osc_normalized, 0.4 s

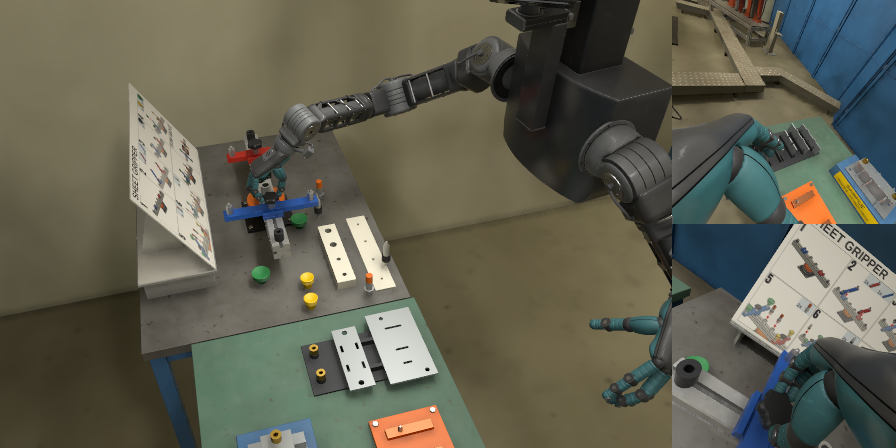R 625 -344 175, 0 0 -100, 99 -13 0, 32, tips 12 22 124, 24 69 125, 6 70 125, -10 43 56. L 327 542 403, 64 -46 -62, -40 -89 24, 96, tips 15 12 123, 21 -106 124, 4 -106 125, -13 -107 122. Base. Camera 908 959 1202, -26 -71 -65, -93 36 -3

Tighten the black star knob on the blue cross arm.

[0.016, -0.032, 0.002, -0.011, 0.004, -0.715, 0.73, 0.014, 0.069, -0.027, 0.000, -0.049, -0.014, -0.005, -0.034, -0.008, 0.000, 0.000, 0.000, 0.000, 0.000, 0.000, 0.000, 0.000, 0.000, -1.00, 0.000, 0.000, 0.000, 0.000, 0.000, 0.000, 0.000, 0.000, 0.000, 0.000, 0.000, 0.000, 0.000, 0.000, 0.000]
